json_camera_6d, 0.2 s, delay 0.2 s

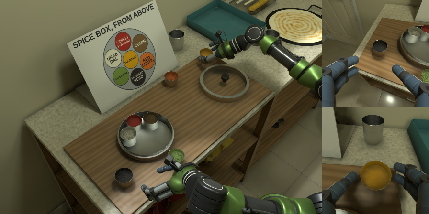R 204 -240 1432, -54 -3 84, 65 -65 40, 68, tips 0 -43 146, 12 42 146, -12 42 146. L -18 211 939, -70 20 69, 48 -58 66, 62, tips 0 40 145, 12 -39 146, -12 -40 147. Camera 990, -1 -65 -76
{"right": {"position": [0.204, -0.240, 1.432], "rotation": [-0.537, -0.757, -0.373, 0.646, -0.653, 0.395], "gripper": 0.068, "thumb": [0.000, -0.043, 0.146], "index": [0.012, 0.042, 0.146], "middle": [-0.012, 0.042, 0.146]}, "left": {"position": [-0.018, 0.211, 0.939], "rotation": [-0.526, -0.792, -0.311, 0.482, -0.578, 0.658], "gripper": 0.062, "thumb": [0.000, 0.040, 0.145], "index": [0.012, -0.039, 0.146], "middle": [-0.012, -0.040, 0.147]}}

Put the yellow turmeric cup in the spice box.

{"right": {"position": [0.203, -0.240, 1.432], "rotation": [-0.536, -0.757, -0.373, 0.646, -0.653, 0.395], "gripper": 0.049, "thumb": [0.000, -0.035, 0.146], "index": [0.012, 0.034, 0.146], "middle": [-0.012, 0.034, 0.146]}, "left": {"position": [-0.018, 0.211, 0.940], "rotation": [-0.526, -0.792, -0.311, 0.482, -0.578, 0.658], "gripper": 0.062, "thumb": [0.000, 0.040, 0.145], "index": [0.012, -0.038, 0.146], "middle": [-0.012, -0.040, 0.147]}}
